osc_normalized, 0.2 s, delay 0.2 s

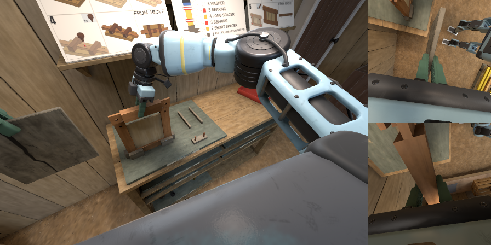R 542 -2 313, -5 33 -94, -99 -16 0, 28. L 377 223 472, 4 -24 -97, -99 -17 0, 8. Base. Head -20 45. Camera 99 -27 659, 66 -24 -71, -34 -94 0

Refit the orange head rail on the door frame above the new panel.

[0.000, 0.000, 0.000, 0.000, 0.000, 0.000, 1.00, 0.000, 0.000, 0.000, 0.000, 0.000, 0.000, 1.00, 0.000, 0.000, 0.000, 0.000, 0.000]
